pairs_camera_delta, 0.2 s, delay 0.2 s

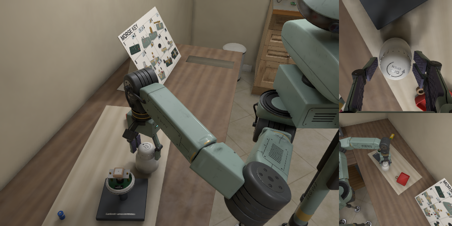R -72 116 786, 0 77 63, -87 -31 38, 69. Base. Camera 664, 0 -77 -63

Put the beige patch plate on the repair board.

position x=+0 y=-7 z=-6 rotation rx=+0.0 ry=+1.5 rz=+1.2 grip=+1
